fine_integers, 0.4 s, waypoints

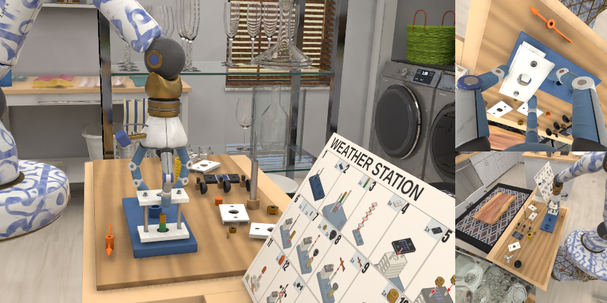R 411 -213 999, -3 -2 -100, 1 100 -2, 66, tips 0 -49 147, 31 20 146, -31 21 146. Base. Camera 281 -1132 1336, 26 93 -27, 96 -26 3
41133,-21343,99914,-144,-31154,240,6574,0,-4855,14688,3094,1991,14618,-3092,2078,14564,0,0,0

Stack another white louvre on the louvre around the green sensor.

41204,-21402,99599,-192,-31092,252,5080,0,-3510,14518,3229,1361,14585,-2800,1046,14441,9,-2,1
